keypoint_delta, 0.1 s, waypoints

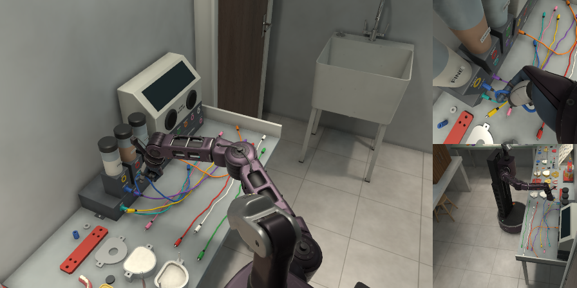R -256 853 878, -60 74 -30, 30 55 78, 0, tips 7 46 98, 18 24 95, 6 39 52, -8 36 47, -18 35 43. Base. Camera 1012, 0 62 79, 100 0 0

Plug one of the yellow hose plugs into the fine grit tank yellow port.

R485511505494497506495498505t507500501i498509506m500499500r500498501l501499501 B500500500
